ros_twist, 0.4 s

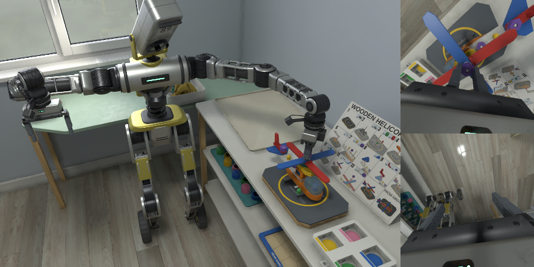R 330 -399 339, 0 0 -100, 0 -100 0, 110. L 552 478 197, 0 0 -100, -70 71 0, 25. Base. Camera 1312 -118 917, -80 20 -57, 27 96 -4

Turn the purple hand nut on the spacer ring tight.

right_twist: {linear: {x: 0.000, y: 0.000, z: 0.000}, angular: {x: 0.00, y: 0.00, z: 0.00}}
right_gripper: {position: 0.110}
left_twist: {linear: {x: 0.000, y: 0.000, z: 0.000}, angular: {x: -0.02, y: -0.01, z: -0.70}}
left_gripper: {position: 0.015}
cmd_vel: {linear: {x: 0.000, y: 0.000}, angular: {z: 0.000}}
